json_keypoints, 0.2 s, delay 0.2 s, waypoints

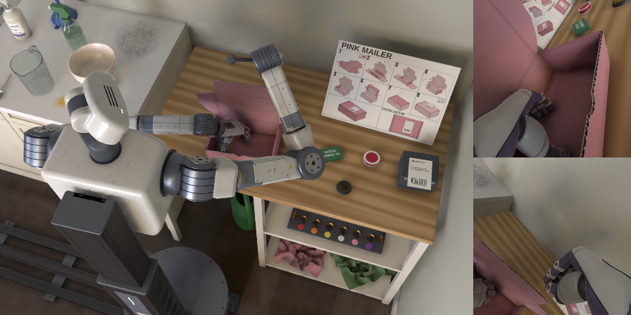R 544 -283 1144, 0 0 -100, 98 18 0, 0, tips 14 43 123, 22 52 126, 4 53 124, -13 51 122, -28 53 109. L 469 -185 817, 1 0 -100, -73 69 -1, 72, tips 15 -3 125, 21 -91 126, 4 -91 125, -13 -91 121, -28 -93 108. Base. Camera -503 -559 2399, 49 19 -85, 26 -96 -7
{"right": {"points": [544.4, -283.1, 1263.6, 534.2, -284.7, 1143.6, 553.9, -281.2, 1143.6], "thumb": [13.7, 43.1, 123.4], "index": [21.9, 51.6, 125.7], "middle": [4.2, 53.4, 124.2], "ring": [-12.5, 50.9, 121.7], "little": [-27.9, 52.7, 109.5]}, "left": {"points": [467.9, -184.8, 937.0, 435.4, -153.2, 816.7, 502.8, -216.5, 817.4], "thumb": [14.9, -3.2, 124.5], "index": [20.7, -90.7, 125.6], "middle": [4.2, -90.5, 125.2], "ring": [-12.5, -90.9, 121.3], "little": [-27.7, -92.9, 107.8]}, "base": [0.0, 0.0, 0.000]}

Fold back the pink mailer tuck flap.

{"right": {"points": [537.8, -285.0, 1253.1, 528.0, -286.4, 1133.1, 548.1, -282.8, 1133.2], "thumb": [14.6, 45.7, 122.6], "index": [21.1, 49.4, 124.8], "middle": [4.3, 53.3, 124.2], "ring": [-12.7, 50.6, 122.0]}, "left": {"points": [469.2, -184.9, 923.7, 435.6, -152.3, 803.8, 503.1, -216.0, 803.6], "thumb": [15.6, -5.8, 125.1], "index": [20.8, -90.6, 125.6], "middle": [5.2, -99.2, 126.3], "ring": [-12.5, -91.1, 121.3], "little": [-27.6, -93.2, 108.2]}}
